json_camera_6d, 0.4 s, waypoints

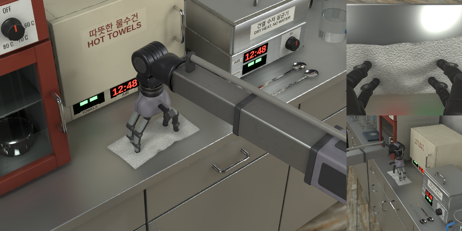R -54 50 1559, 0 76 65, -78 41 -47, 114, tips 19 -65 146, 18 65 146, -18 54 147, -18 -56 148. Camera 1908, -1 -76 -64
{"arm": {"position": [-0.054, 0.050, 1.559], "rotation": [0.625, 0.506, -0.595, -0.781, 0.408, -0.473], "gripper": 0.114, "thumb": [0.019, -0.065, 0.146], "index": [0.018, 0.065, 0.146], "middle": [-0.018, 0.054, 0.147], "ring": [-0.018, -0.056, 0.148]}}

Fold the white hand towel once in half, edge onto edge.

{"arm": {"position": [-0.055, 0.051, 1.560], "rotation": [0.625, 0.500, -0.600, -0.781, 0.409, -0.472], "gripper": 0.109, "thumb": [0.019, -0.063, 0.146], "index": [0.018, 0.062, 0.146], "middle": [-0.018, 0.082, 0.142], "ring": [-0.018, -0.079, 0.142]}}
